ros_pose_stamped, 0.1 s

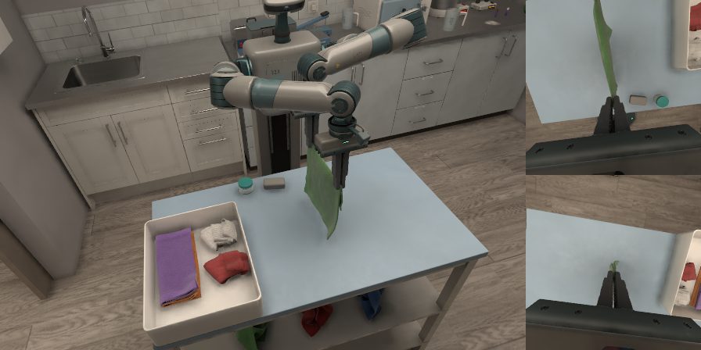R 731 -50 1100, 8 0 -100, 1 -100 0, 4. L 518 -52 1098, 0 1 -100, 0 -100 -1, 5. Base. Camera 1363 -393 1761, -74 15 -66, 26 96 -7
right_pose: {position: {x: 0.7308, y: -0.0504, z: 1.0996}, orientation: {x: -0.999, y: -0.003, z: -0.040, w: 0.001}}
right_gripper: {position: 0.0042}
left_pose: {position: {x: 0.5179, y: -0.0520, z: 1.0979}, orientation: {x: -1.000, y: 0.002, z: 0.002, w: 0.003}}
left_gripper: {position: 0.0052}
base: {forward: 0.0000, left: 0.0000, turn_left: 0.000}

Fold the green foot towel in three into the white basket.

right_pose: {position: {x: 0.7463, y: -0.0638, z: 1.1345}, orientation: {x: -0.999, y: -0.003, z: -0.048, w: 0.000}}
right_gripper: {position: 0.0000}
left_pose: {position: {x: 0.5342, y: -0.0660, z: 1.1330}, orientation: {x: -1.000, y: 0.001, z: 0.001, w: 0.002}}
left_gripper: {position: 0.0064}
base: {forward: 0.0000, left: -0.0002, turn_left: 0.000}
